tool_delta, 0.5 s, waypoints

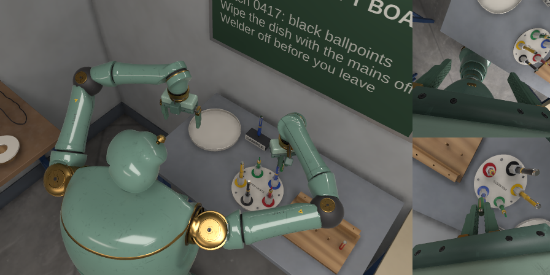R 245 1103 731, 0 100 0, -100 0 -9, 12. L -111 965 824, 0 100 0, 93 0 -36, 110. Base. Camera 2166, -2 79 61, 100 3 0

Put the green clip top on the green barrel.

R414556514500499458488 L500500500500500500500 B500500500
